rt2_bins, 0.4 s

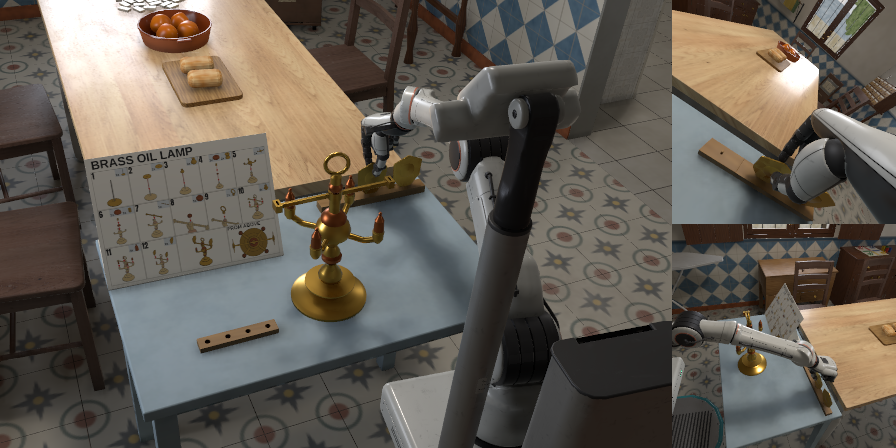R 894 -28 862, 5 1 -100, 99 13 5, 8, tips 22 45 176, 22 87 178, 9 62 105, -14 57 94, -30 56 84. Camera -686 578 1975, 75 -24 -62, -27 -96 5

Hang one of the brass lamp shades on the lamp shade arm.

0 128 128 128 128 128 128 254 128 131 128 129 123 128 128 128 128 128 128 128 128 128 128
